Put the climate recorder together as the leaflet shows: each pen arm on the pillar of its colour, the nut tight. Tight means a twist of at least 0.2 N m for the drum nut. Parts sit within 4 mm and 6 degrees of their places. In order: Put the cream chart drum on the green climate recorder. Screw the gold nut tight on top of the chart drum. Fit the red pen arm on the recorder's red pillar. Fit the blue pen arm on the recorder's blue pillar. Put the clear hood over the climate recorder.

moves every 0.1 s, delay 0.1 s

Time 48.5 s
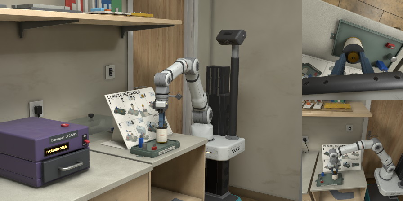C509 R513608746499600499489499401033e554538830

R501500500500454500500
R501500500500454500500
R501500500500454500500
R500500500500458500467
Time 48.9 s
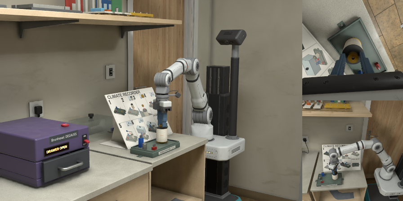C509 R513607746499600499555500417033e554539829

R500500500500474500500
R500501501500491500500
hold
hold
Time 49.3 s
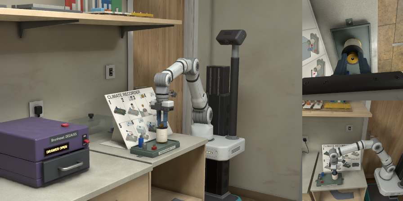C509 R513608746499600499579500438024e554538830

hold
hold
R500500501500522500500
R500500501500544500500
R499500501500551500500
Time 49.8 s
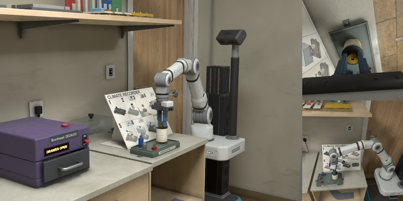C509 R514608746499600499563499422023e555538830

R499500501500551500500
R499500501500552500500
R499500501500552500500
R499500502500552500500
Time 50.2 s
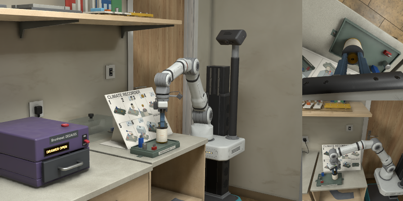C509 R514608746499600499491499400023e555538829

R499500502500552500500
R499500502500552500500
R499500502500552500500
R499500502500552500500
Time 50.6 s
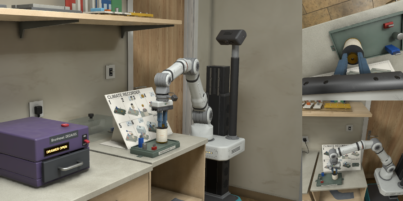C509 R514608745499600499424499436023e554539829

R499500503500552500500
R500500503500552500500
R500500503500553500500
R500500503500553500500
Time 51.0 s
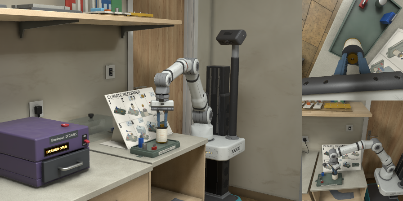C509 R513608745499600498400499508023e554539829

R500500503500552500500
R501500503500552500500
R501500503500549500500
R501500503500537499500
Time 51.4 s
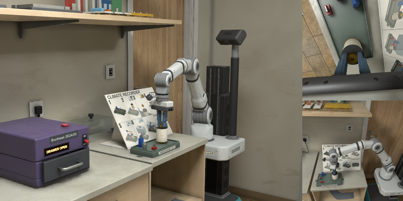C509 R513608745498600498442500581023e555538830

R501500502500525499500
R501500502501519499500
R501500502501517500500
R501500502500517500500
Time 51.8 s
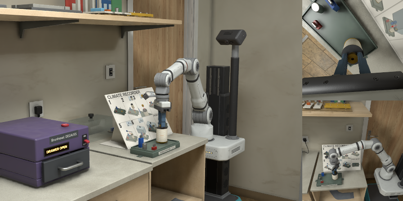C509 R513608746498600499468501595023e554539829

R501500502500520499500
R501500502500532499500
R501500502500542500500
R501499502500536500500
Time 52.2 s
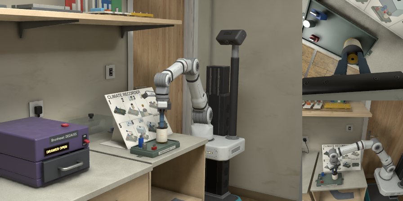C509 R513608746498600499508501600023e554539829

R501499501500524500500
R501499501500518500500
R501499501500517500500
R501499501500518500500
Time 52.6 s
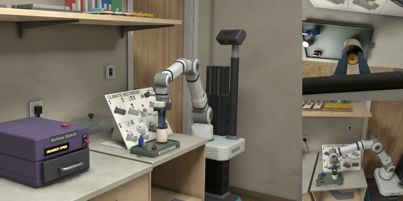C509 R513608746498600499547501588023e554539829

R501499501500520500500
R501499501499531500500
R501499501499542500500
R501499501500536500500
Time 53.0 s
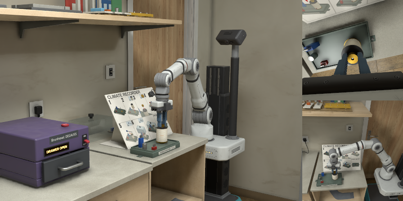C509 R513608746499600499581502558023e554539829

R501499501500524500500
R501499501500519500500
R501499500500518500500
R501499500500517500500
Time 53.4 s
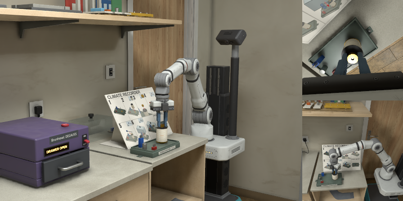C509 R513608746499600499596501529023e554539829

R500499500499519500500
R500499500499531500500
R500499500500541500510
R500499500500529500500
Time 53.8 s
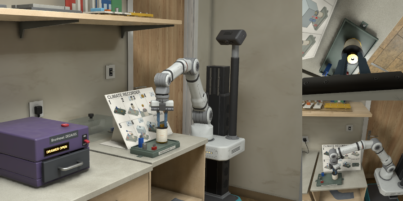C509 R513608746499600499600501493023e554539829

hold
hold
R500500500500496500500
R500500501500477500500
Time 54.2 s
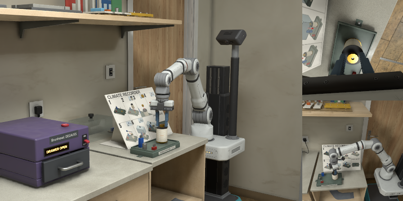C509 R513608746499600499597501476033e554539829

R500500501500456500500
R500500500500446500500
R500500500500445500500
R500500500500445500500
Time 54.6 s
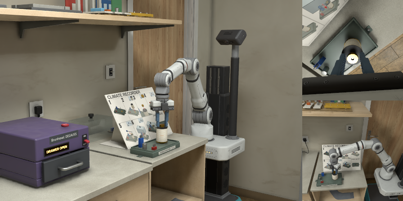C509 R513608746499600499592501540033e554539829

R500499500500445500500
R500500500501445500500
R500500500501445500500
R501500500500444500500
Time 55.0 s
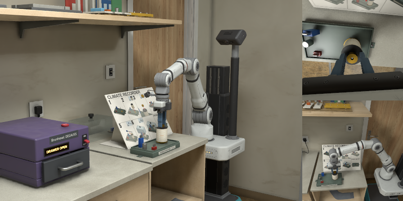C509 R513608746499600499522501598033e554539829

R500499501500444500500
R500499501500445500500
R500500500501445500500
R500500500501445500500
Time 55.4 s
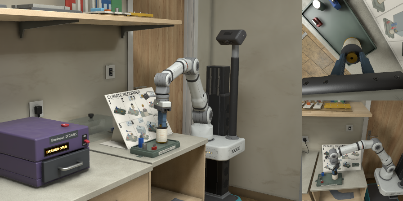C509 R513608746499600499451500587033e555538830

R500500500500445500500
R500500500500445500500
R500499500500444500500
R500500500501444500500
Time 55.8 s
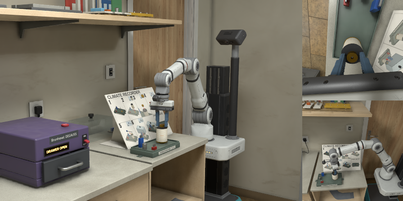C509 R513608746499600499402499522033e555538830

R500500501501445500500
R501500500500445500500
R500499500500445500500
R500499500500445500500
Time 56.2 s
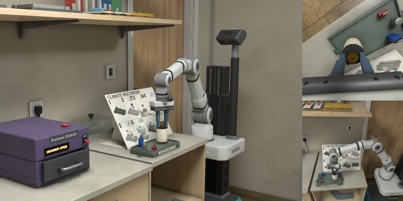C509 R513608746499600499418499442033e555538830

R500500500500445500500
R500500500500445500500
R500500500500444500500
R500500500501444500500
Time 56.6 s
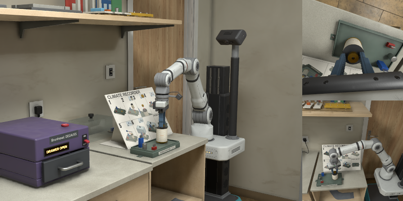C509 R513608746499600499499499400033e554539829

R500500501500445501500
R500500500500445500500
R500499500500449500467
R499500500500468500500
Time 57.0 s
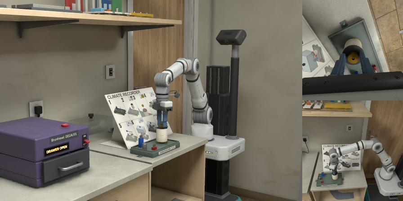C509 R513608746499600499572500430033e554539829

R500500501500488500500
hold
R499500501
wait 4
R499500501500523500500
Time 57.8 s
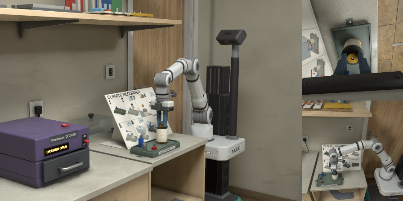C509 R513608746499600499579500439025e554539829

R499500501500544500500
R499500501500552500500
R499500501500553500500
R499500501500553500500
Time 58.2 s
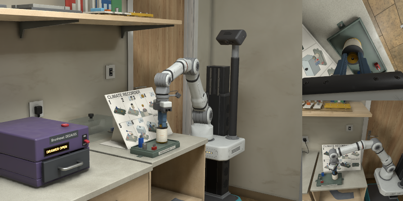C509 R514608746499600499530499405025e554539829

R499500501500553500500
R499500501500553500500
R499500501500553500500
R499500502500553500500
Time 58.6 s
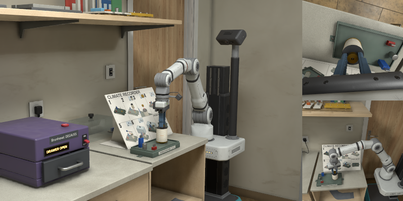C509 R514608746499600499454499411025e554539829

R499500502500553501500
R499500502500553501500
R499500502500553500500
R499500502500553500500
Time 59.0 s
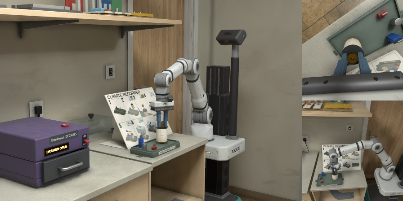C509 R513608745499600499405499469025e554539829

R499500502500553500500
R499500502500553500500
R499500502500553500500
R500500502500553500500
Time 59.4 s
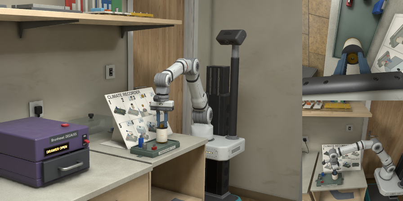C509 R513608746499600499407499536025e554539829

R500500502500553500500
R500499502500553500500
R500499502500553500500
R500499502500553500500
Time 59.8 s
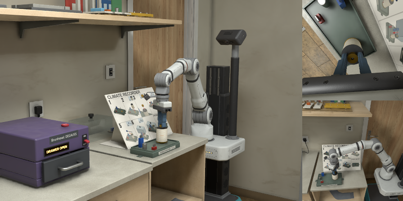C509 R513608746499600499460500592025e554539829

R500499501500553500500
R500499501499553500500
R500499501499553500500
R500499501499553500500
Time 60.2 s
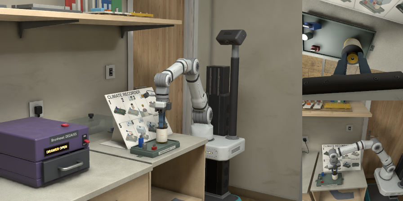C509 R513608746499600499545501589025e554539829

R500499501500552500500
R500499501500552500500
R500499501500552500500
R500499501500552500500
